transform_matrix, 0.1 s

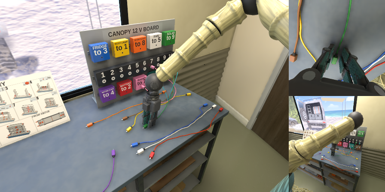R 680 -247 872, 0 15 -99, -100 -7 -1, 26. Camera 231 162 1439, 64 -54 -55, -66 -75 -3
matrix: 0.074 -0.997 0.002 0.680 -0.985 -0.073 0.154 -0.247 -0.153 -0.013 -0.988 0.872; gripper: 0.026

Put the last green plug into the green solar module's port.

matrix: 0.083 -0.997 0.000 0.680 -0.985 -0.082 0.155 -0.248 -0.154 -0.013 -0.988 0.870; gripper: 0.000
